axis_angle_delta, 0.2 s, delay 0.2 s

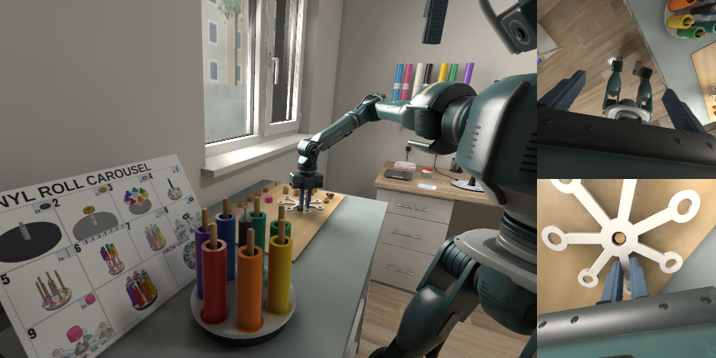R 260 -517 44, 0 0 -100, -99 12 0, 11. L 401 114 503, 0 0 -100, 0 -100 0, 110. Base. Camera 699 343 426, -31 -91 -29, -95 32 4

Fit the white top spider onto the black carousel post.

right position: 1.7 1.4 4.9; rotation: 0.00 -0.02 1.00 4.5; gripper: 0.0
left position: 0.0 0.0 0.0
base: 0.0 0.0 0.0
